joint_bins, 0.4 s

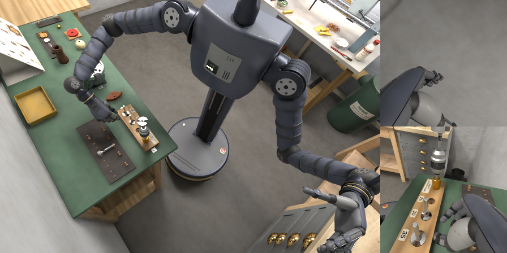R joints 23 63 -40 84 -67 76 123, 388 -330 80, -43 20 -88, 42 91 0, 11, tips 15 28 125, 15 65 126, 7 44 71, -10 40 64, -22 40 58. L joints 10 31 53 120 90 -68 51, 442 418 512, 53 -84 4, -82 -53 -23, 96, tips 15 12 123, 21 -106 124, 4 -106 125, -13 -107 122, -28 -104 102. Torso joints 800. Base. Camera 657 160 962, -44 -18 -88, -56 82 12

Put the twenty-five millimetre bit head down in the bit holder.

134 127 129 154 94 90 127 28 128 128 128 128 128 128 128 128 129 128 128 130 129 128 129 128 128 128 128 128 128 128 255 128 128 128 128 128 128 128 128 128 128 128 128 128 128 128 128 128 128 128
